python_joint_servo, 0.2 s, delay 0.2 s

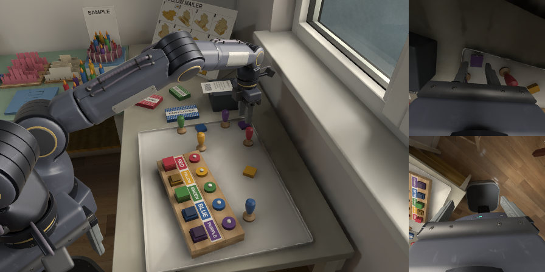R joints -58 35 -19 92 -4 68 43, 373 56 251, 0 0 -100, 0 -100 0, 110. L joints 57 55 -49 46 38 70 -28, 211 783 50, 0 0 -100, 88 -47 0, 39. Torso joints 484. Base. Camera 680 20 688, -50 59 -63, 77 64 -2
right.servo_j([-1.016, 0.604, -0.336, 1.613, -0.079, 1.186, 0.752])
right.gripper.move(0.110)
left.servo_j([0.999, 0.954, -0.848, 0.805, 0.662, 1.230, -0.495])
left.gripper.move(0.039)
torso.move(0.484)
base.move(0.000, 0.000, 0.000)

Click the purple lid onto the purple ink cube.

left.servo_j([1.019, 1.005, -0.828, 0.793, 0.673, 1.189, -0.491])
left.gripper.move(0.021)
